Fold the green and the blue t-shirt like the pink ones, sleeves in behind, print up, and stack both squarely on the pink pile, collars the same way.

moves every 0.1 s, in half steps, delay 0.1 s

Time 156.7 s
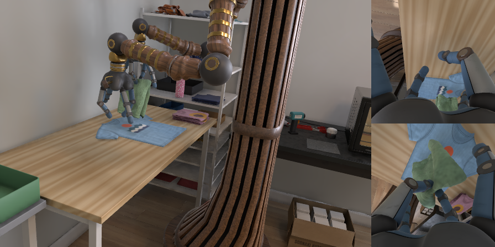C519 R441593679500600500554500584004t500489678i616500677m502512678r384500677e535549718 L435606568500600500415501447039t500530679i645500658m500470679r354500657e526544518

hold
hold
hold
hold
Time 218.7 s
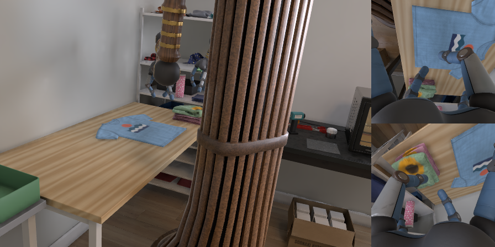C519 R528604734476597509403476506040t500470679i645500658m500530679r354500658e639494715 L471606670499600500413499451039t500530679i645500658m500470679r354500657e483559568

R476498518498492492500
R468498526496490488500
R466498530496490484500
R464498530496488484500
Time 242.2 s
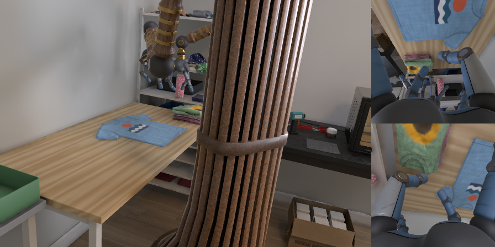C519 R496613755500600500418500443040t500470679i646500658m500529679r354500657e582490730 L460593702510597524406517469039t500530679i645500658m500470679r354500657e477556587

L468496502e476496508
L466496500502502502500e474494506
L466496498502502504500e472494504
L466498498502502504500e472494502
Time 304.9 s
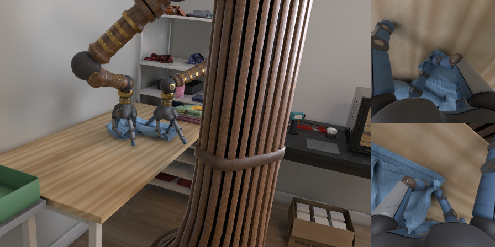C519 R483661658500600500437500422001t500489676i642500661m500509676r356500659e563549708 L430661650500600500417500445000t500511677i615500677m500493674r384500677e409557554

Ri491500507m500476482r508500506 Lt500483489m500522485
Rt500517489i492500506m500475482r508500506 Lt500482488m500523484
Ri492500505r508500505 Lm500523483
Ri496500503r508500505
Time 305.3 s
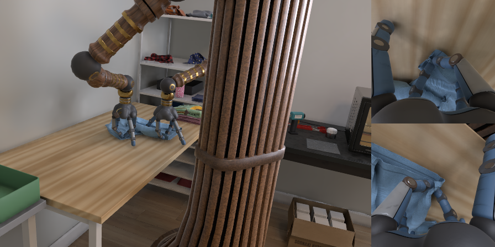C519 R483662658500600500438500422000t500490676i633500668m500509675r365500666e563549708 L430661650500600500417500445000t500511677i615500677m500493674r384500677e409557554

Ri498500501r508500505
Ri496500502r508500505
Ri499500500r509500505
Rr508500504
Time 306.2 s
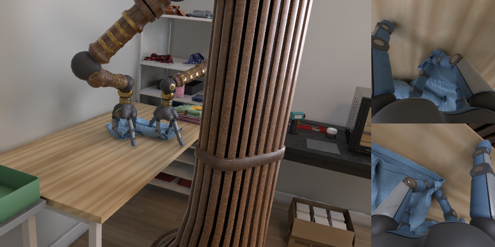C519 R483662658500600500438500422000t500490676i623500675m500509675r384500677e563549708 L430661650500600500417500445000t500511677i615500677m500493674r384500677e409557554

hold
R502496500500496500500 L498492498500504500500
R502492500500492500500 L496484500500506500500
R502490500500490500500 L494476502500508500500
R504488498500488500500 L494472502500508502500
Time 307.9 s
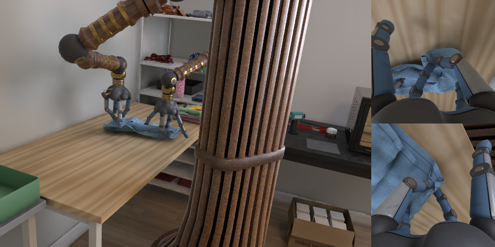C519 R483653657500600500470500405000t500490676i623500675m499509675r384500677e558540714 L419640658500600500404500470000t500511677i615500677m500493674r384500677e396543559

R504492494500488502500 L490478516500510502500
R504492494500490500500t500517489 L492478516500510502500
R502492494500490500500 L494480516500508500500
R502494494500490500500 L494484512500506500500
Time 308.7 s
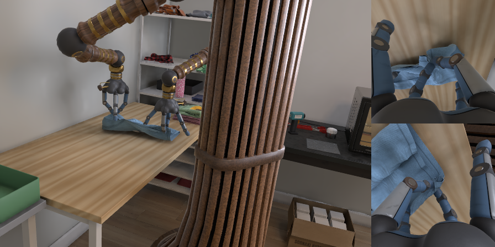C519 R484651655500600500482500402000t500490676i623500675m499509676r384500677e556537716 L415634663500600500402500480000t500511677i615500677m500493674r384500677e393538564

hold
R504498500500504500500 L504492506500502500500
R504498500500508500500 L504486514
R506498500500510500500 L504482520500502500500
R506498502500512500500 L506482522
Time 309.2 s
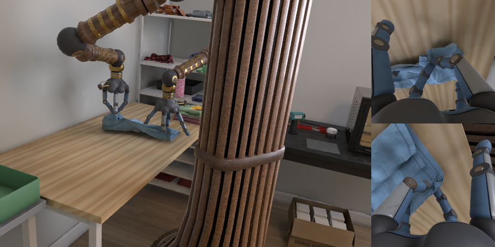C519 R484651655500600500479500402000t500490676i623500675m499509676r384500677e557537716 L415632665500600500402500480000t500511677i615500677m500493674r384500677e393537566

R506498502500514500500 L506482524500504502500
R506498502500514500500 L506484526
R506498502500514500500 L510486530500502500500
R506498502500514500500 L512490534502502500500
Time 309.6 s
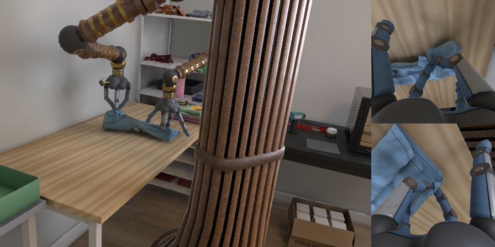C519 R485651656500600500469500405000t500490676i623500675m499509676r384500677e559539715 L416629670500600500402499483000t500511677i615500677m500493674r384500677e392536571

R506498502500516500500 L514494536502504500500
R506500502500516500500 L514500538
R506502502500516500500 L515504540500502502500
R506502504502516500500 L517510540500504502500
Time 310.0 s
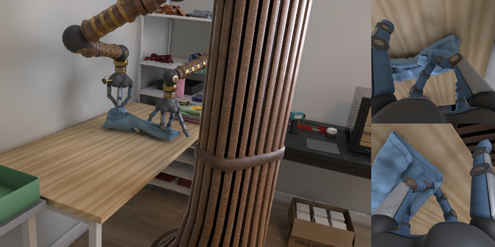C519 R485651656500600500458500409000t500490676i623500675m499509676r384500677e562541715 L418628678500600500401500485000t500511677i615500677m500493674r384500677e393536579

R506504504502518500500 L520514538
R506504502500518502500 L518518536502504500500
R506504502500516502500e510506498 L516520534
R504504502500516500500 L514522532502502500500
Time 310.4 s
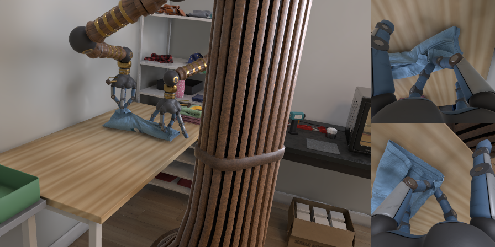C519 R486652657500600500446500416000t500490676i623500675m499509676r384500677e565544713 L422632687500600500401500487000t500511677i615500677m500493674r384500677e397537589

R504504502500516500500 L514526528502502500500
R504504502500516500500 L512528524500504502500
R504504504500514500500 L512526522
R504504504500514500500 L510524520502502500500
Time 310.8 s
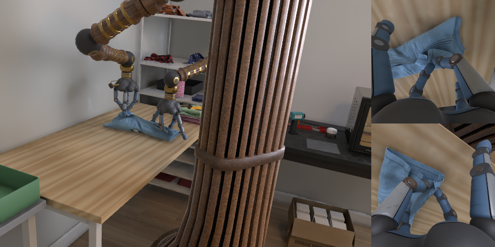C519 R486653658500600500436500423000t500490676i623500675m500509676r384500677e567546712 L424638694500600500401500490000t500511677i615500677m500493674r384500677e401539596

R502504504500514500500 L508524518502502500500
R502504502500512500500 L508524514e516502526
R502504500500510500500 L508522512502502502500
R502504500500508500500 L506518512
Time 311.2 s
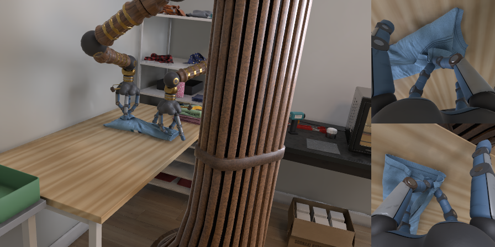C519 R486654659500600500428500431000t500490676i623500675m500509676r384500677e569548711 L426644698500600500400500491000t500511677i615500677m500493674r384500677e404541601

R504502500500506500500 L504510506500502500500
hold
hold
L502498498
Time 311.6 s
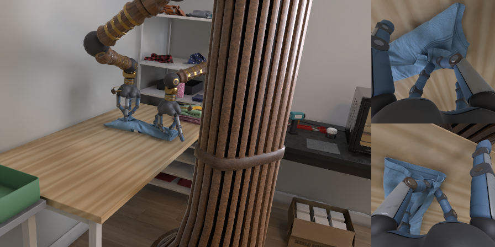C519 R487655659500600500425500434000t500490676i623500675m500509676r384500677e570549710 L426647700500600500400500492000t500511677i615500677m500493674r384500677e406541603

L502496496
R500496494 L498484486
R498494488 L492472476502498500500
R496494484502498500500 L488464468
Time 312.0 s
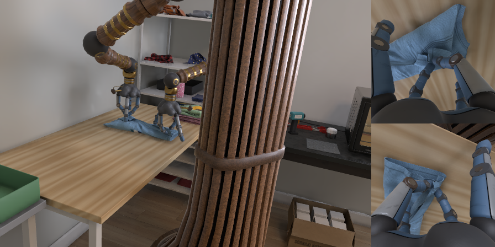C519 R487654659500600500425500434000t500490676i623500675m500509676r384500677e570549710 L426646699500600500400500492000t500511677i615500677m500493674r384500677e405541602

R496494484 L486460462
R496492482500498500500 L485462458498498500500
R496494482 L483464454
R494496482500498502500 L485468452498498500500
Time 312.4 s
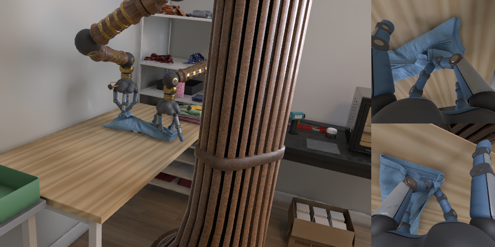C519 R485653655500600500426500433000t500490676i623500675m500509676r384500677e568549709 L423637691500600501400500491000t500511677i615500677m500493674r384500677e399539592

R494496482 L485476450
R496498480500498500500 L483486446500498500500e483490456
R496502480 L483496444
R496504482500498500500 L483504444498498500500
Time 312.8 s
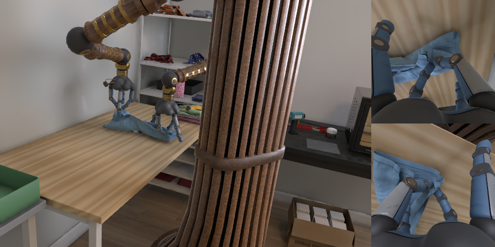C519 R484652651500600500427500432000t500490676i623500675m500509676r384500677e565550708 L419632680499600501401499489000t500511677i615500677m500493674r384500677e395537580

R496504484 L485512446
R496506484500498500500 L487516448498498500500
R498506484 L487518452
R498506486500498500500 L489518456500498500500
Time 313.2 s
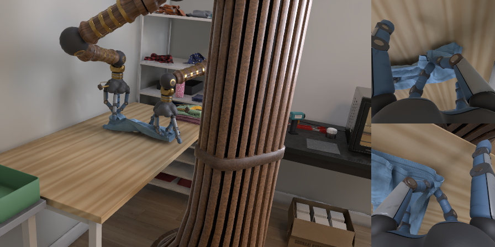C519 R482654648500600500428500431000t500490676i623500675m500509676r384500677e563552706 L415635668500600500401500488000t500511677i615500677m500493674r384500677e393537569

R498506488 L490516462
L496510478
hold
L502498500
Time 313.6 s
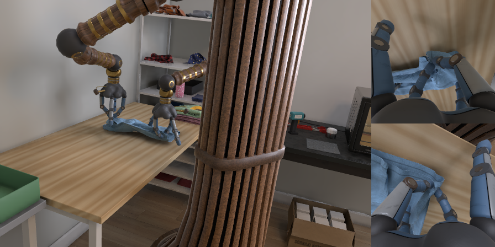C519 R481655645500600500428500430000t500490676i623500675m500509676r384500677e561553704 L412639660500600501401500487000t500511677i615500677m500493674r384500677e394538561

hold
hold
hold
R504498500 L506492508
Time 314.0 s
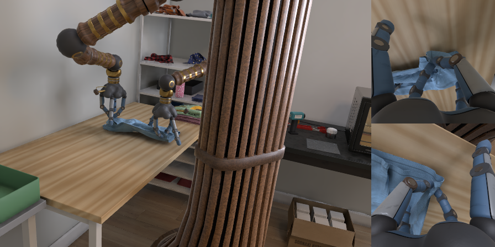C519 R481655645500600500428500430000t500490676i623500675m500509676r384500677e561553704 L412639660500600500401500487000t500511677i615500677m500493674r384500677e394538561

R504496502 L510486520
R504496506 L512486528
R504496506500502502500 L514486532500502500500
R506496504 L514488534
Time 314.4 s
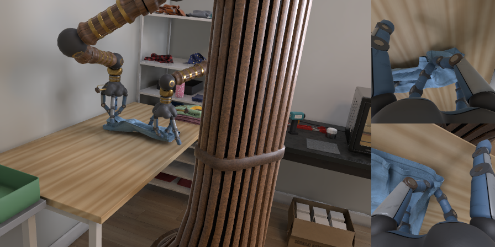C519 R482655646500600500428500430000t500490676i623500675m500509676r384500677e561552705 L414637664500600500401500487000t500511677i615500677m500493674r384500677e394538565

R506496504500502500500 L516488536500502500500
R504498506 L516494538
R504498506500502500500 L515500540
R506498506 L517506540500502502500
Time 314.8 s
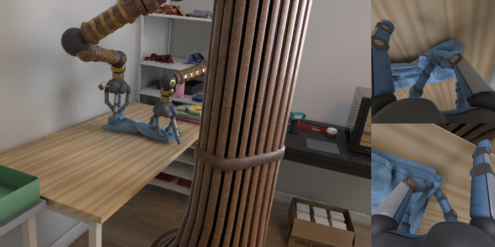C519 R482654647500600500428500431000t500490676i623500675m500509676r384500677e563552705 L416635672500600500401500489000t500511677i615500677m500493674r384500677e394538573

R506500506500502500500 L517512540
R504502504 L516518538502502500500
R504502504500502500500 L514524534502502500500
R504502504 L512526528
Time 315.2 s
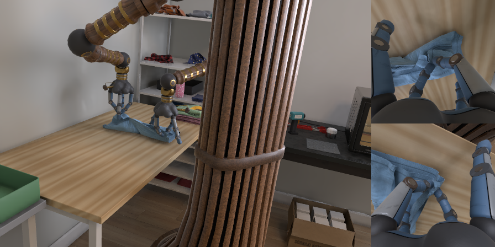C519 R483654649500600500427500432000t500490676i623500675m500509676r384500677e564552706 L419638681500600500401500490000t500511677i615500677m500493674r384500677e397540583

R506504504500502500500 L510526522502502502500
R506504504 L508526516e512506528
R504504502 L508526512502502500500
R504502502500502500500 L506522508
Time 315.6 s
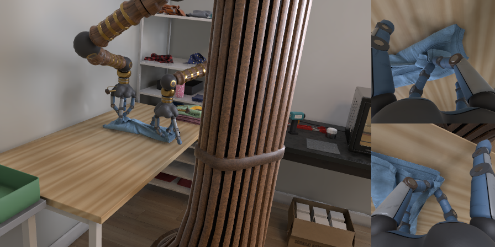C519 R483655650500600500426500433000t500490676i623500675m500509676r384500677e565552706 L421645686499600500400499491000t500511677i615500677m500493674r384500677e400542589

R504502502 L504520504
L504510502
R502500500
L502498500
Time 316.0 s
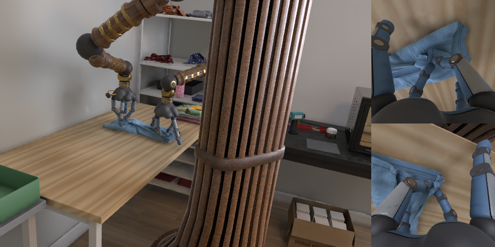C519 R483656650500600500425500434000t500490676i623500675m500509676r384500677e565553706 L422649688500600500400500492000t500511677i615500677m500493674r384500677e402543591

hold
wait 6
R504494500t500516490i506500497m500477483r498500499 Lt500483489i502500499m500521485r498500499
R506492502t500507496i514500490m500488492r487500494 L502498498498500500500t500491494i513500493m500510493r487500493
R508494504t500495501i519500486m500504500r475500485 Lt500503500i525500485m500494502r483500491
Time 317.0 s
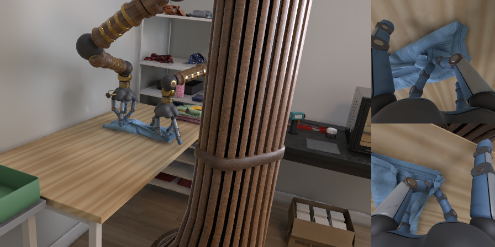C519 R483656650500600500425500434000t500490676i623500675m500509676r384500677e565553706 L422649688500600501400500492000t500511677i616500677m500493674r384500677e402543591

R508498504t500492503i514500489m500509503r480500488 Lt500507502m500489505r478500487
R508498504t500486503i512500490m500514504r484500489 Lt500512502i516500489m500482505r482500487
R506498502t500492503i507500494m501510504r489500491 Lt500507502i510500492m500488504r487500490
R506498502t500492501m501509502 Lt500508501m500490502r492500493
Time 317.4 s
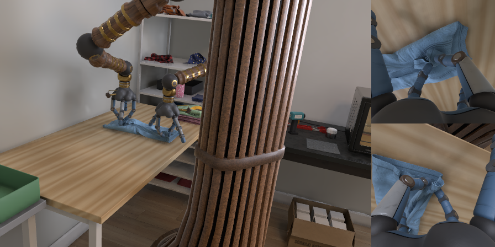C519 R485655652500600500425500434015t500482678i641500662m500516678r361500664e567552707 L422649688500600500400500492014t500518678i639500663m500484678r362500665e402543592

R506498502t500499500m500503500 L502498500t500502500m500497500
R506500504t500495499m500506499 Lt500506500m500495500r498500498
R508500506 L502496500
R508498512m500504500 L502490498500504500500
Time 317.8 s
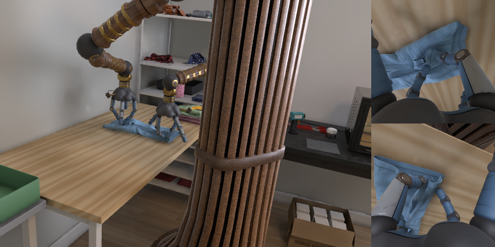C519 R486655653500600500425500434031t500475679i645500658m500525679r354500657e567552707 L422649688500600500400500492031t500526679i645500658m500475679r355500658e402543592

R508496518e504488512 L502484498500506500500
R508496522 L502478498500506500500
R508496526 L502476498500508500500
R510498530 L502476496500510500500
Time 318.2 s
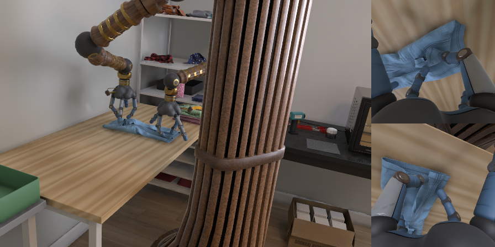C519 R487655657500600500425500434036t500473678i645500658m500528679r354500657e569550709 L421646688500600500400500496035t500528679i645500658m500473679r354500658e401542591

R512500532 L502476494500508500500
R514500534 L500476492500508500500
R514498534 L498478488500510500500
R514496532 L496482486500510500500
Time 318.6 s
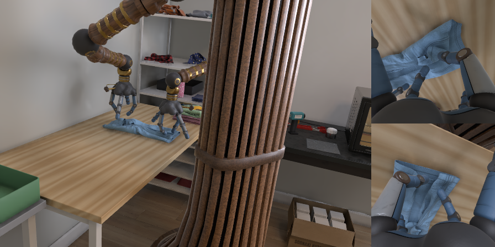C519 R489655664500600500425500434036t500472678i645500658m500528679r354500657e573547712 L421641687500600500400500503035t500528679i645500658m500473679r354500658e399539590

R514492528 L496484484500510500500
R514486526 L492486482500510500500
R514480522 L492488480500510500500
R512476518 L492490480500508500500
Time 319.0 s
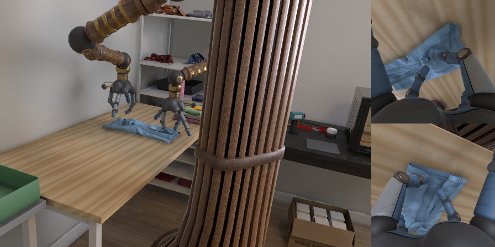C519 R492652671500600500425500434036t500472678i645500658m500528679r354500657e577545715 L420638683500600501401500511035t500528679i645500658m500473679r354500658e396537586

R512474516 L492492480500508500500
R510474512 L494494480500508500500
R508478508 L496494484498506500500e492488496
R504486504 L498496490
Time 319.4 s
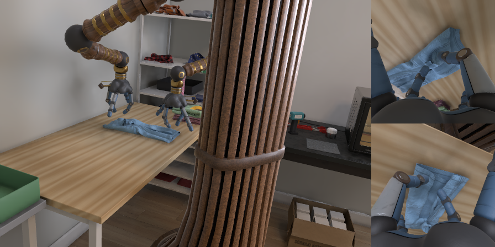C519 R494647674500600500425500434036t500472678i645500658m500528679r354500657e581541718 L418636679500600501402500517035t500528679i645500658m500473679r354500658e394535582

hold
R502498500
hold
L502500498
L502512494
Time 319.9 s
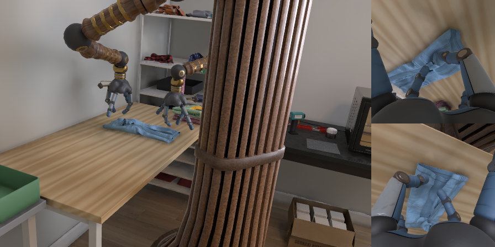C519 R494646675500600500425500434036t500472678i645500658m500528679r354500657e581540719 L417636678500600500402500518035t500528679i645500658m500473679r354500658e393534582

L504526488
L504534486
L504538486
L506542492
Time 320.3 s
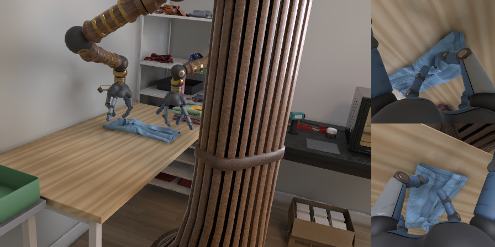C519 R494646674500600500425500434036t500472678i645500658m500528679r354500657e581540719 L418641676500600500402500518035t500528679i645500658m500473679r354500658e394537580

L508540500
L508532504
L510526508
L510514514
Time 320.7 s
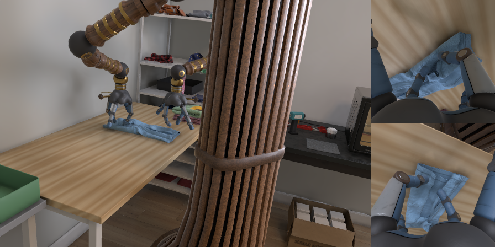C519 R494646674500600500425500434036t500472678i645500658m500528679r354500657e581540719 L419650676500600500402500518035t500528679i645500658m500473679r354500658e397541582

L510504520
L512498524
L514498526
L516498530
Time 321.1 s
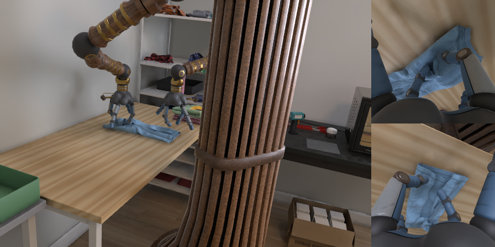C519 R494646674500600500425500434036t500472678i645500658m500528679r354500657e581540719 L421653681500600500402500518035t500528679i645500658m500473679r354500658e400542586

L518498532
L518496534
L520494534e511494540
L520494534
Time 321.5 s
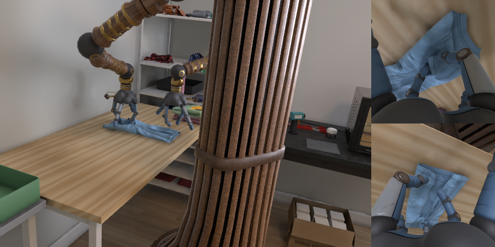C519 R494646675500600500425500434036t500472678i645500658m500528679r354500657e581540719 L424652689500600499402500518035t500528679i645500658m500473679r354500658e402543593

L518492536
L518492536
L520492534
L518490530
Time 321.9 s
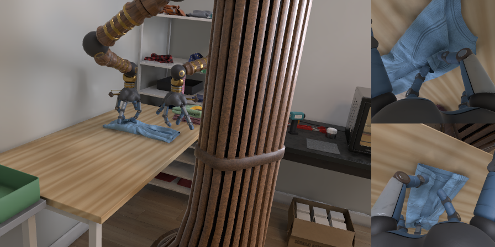C519 R494646675500600500425500434036t500472678i645500658m500528679r354500657e581540719 L428651697500600499402500518035t500528679i645500658m500473679r354500658e405542602

L518490528
L516490528
L516492524
L514492522
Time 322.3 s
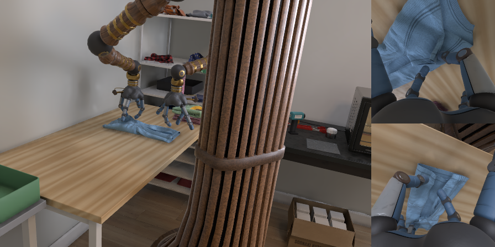C519 R494646675500600500425500434036t500472678i645500658m500528679r354500657e581540719 L432649704500600499402500518035t500528679i645500658m500473679r354500658e408541608

L510490518t500502500m500497500
L508480508502496500500t500504500m500496500
L502468498502490500500m500496500
L498458492500486500500e486484496
